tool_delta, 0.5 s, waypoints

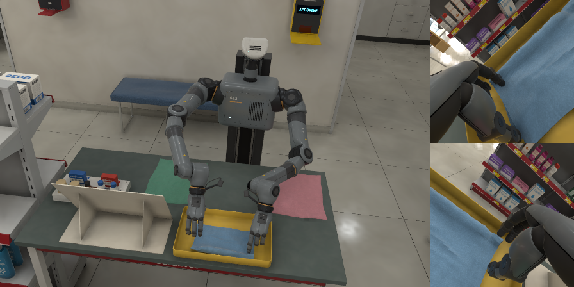R -16 1119 1096, 0 100 -1, -10 -1 -99, 47, tips 17 15 123, 26 78 124, 6 78 124, -15 78 121. L 210 1180 1087, -2 100 -1, 27 2 96, 53, tips 17 0 123, 28 -95 125, 6 -44 75, -13 -40 67. Base. Camera 1200, 2 55 84, 100 -4 0

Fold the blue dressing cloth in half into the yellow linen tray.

R500500501500500500501t500500500i500500500m500501501r500501501 L499500503500500499467t501476499i498524499m500500495r500500495 B500500500
